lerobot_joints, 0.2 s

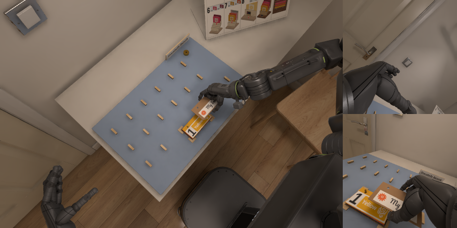R joints 96 71 -115 134 41 -43 93, 439 -163 79, 0 42 -91, 100 1 0, 36, tips 13 6 105, 13 72 105, 5 37 58, -9 35 51, -18 33 47. L joints 10 57 17 115 102 -42 63, 506 290 340, 25 -97 1, -97 -25 1, 81, tips 13 10 103, 18 -89 104, 3 -89 105, -11 -90 102, -24 -88 86. Torso joints 696. Camera 342 179 868, 20 -26 -94, -74 -67 3
{"right_j1.pos": 95.6, "right_j2.pos": 70.6, "right_j3.pos": -114.7, "right_j4.pos": 134.5, "right_j5.pos": 41.3, "right_j6.pos": -43.1, "right_j7.pos": 93.1, "right_grip.pos": 44, "right_thumb_x.pos": 12.9, "right_thumb_y.pos": 6.1, "right_thumb_z.pos": 104.6, "right_index_x.pos": 13.0, "right_index_y.pos": 72.5, "right_index_z.pos": 105.4, "right_middle_x.pos": 5.2, "right_middle_y.pos": 36.5, "right_middle_z.pos": 57.7, "right_ring_x.pos": -8.8, "right_ring_y.pos": 34.9, "right_ring_z.pos": 51.4, "right_little_x.pos": -18.2, "right_little_y.pos": 33.1, "right_little_z.pos": 46.8, "left_j1.pos": 10.4, "left_j2.pos": 56.8, "left_j3.pos": 16.8, "left_j4.pos": 115.0, "left_j5.pos": 102.3, "left_j6.pos": -42.4, "left_j7.pos": 62.8, "left_grip.pos": 100, "left_thumb_x.pos": 12.6, "left_thumb_y.pos": 10.3, "left_thumb_z.pos": 103.3, "left_index_x.pos": 17.8, "left_index_y.pos": -89.0, "left_index_z.pos": 104.3, "left_middle_x.pos": 3.3, "left_middle_y.pos": -89.5, "left_middle_z.pos": 105.3, "left_ring_x.pos": -10.6, "left_ring_y.pos": -90.1, "left_ring_z.pos": 102.1, "left_little_x.pos": -23.6, "left_little_y.pos": -87.9, "left_little_z.pos": 85.8, "t1.pos": 695.9}

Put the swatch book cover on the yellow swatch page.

{"right_j1.pos": 91.0, "right_j2.pos": 59.6, "right_j3.pos": -112.9, "right_j4.pos": 136.4, "right_j5.pos": 31.5, "right_j6.pos": -51.0, "right_j7.pos": 107.7, "right_grip.pos": 26, "right_thumb_x.pos": 12.4, "right_thumb_y.pos": 9.1, "right_thumb_z.pos": 104.7, "right_index_x.pos": 12.3, "right_index_y.pos": 69.3, "right_index_z.pos": 105.5, "right_middle_x.pos": 5.2, "right_middle_y.pos": 36.5, "right_middle_z.pos": 57.6, "right_ring_x.pos": -8.9, "right_ring_y.pos": 35.1, "right_ring_z.pos": 51.4, "right_little_x.pos": -18.0, "right_little_y.pos": 33.1, "right_little_z.pos": 46.7, "left_j1.pos": 10.4, "left_j2.pos": 56.8, "left_j3.pos": 16.9, "left_j4.pos": 115.0, "left_j5.pos": 102.3, "left_j6.pos": -42.4, "left_j7.pos": 62.9, "left_grip.pos": 100, "left_thumb_x.pos": 12.6, "left_thumb_y.pos": 10.3, "left_thumb_z.pos": 103.3, "left_index_x.pos": 17.8, "left_index_y.pos": -89.0, "left_index_z.pos": 104.3, "left_middle_x.pos": 3.3, "left_middle_y.pos": -89.5, "left_middle_z.pos": 105.3, "left_ring_x.pos": -10.6, "left_ring_y.pos": -90.1, "left_ring_z.pos": 102.1, "left_little_x.pos": -23.7, "left_little_y.pos": -87.9, "left_little_z.pos": 85.8, "t1.pos": 695.7}
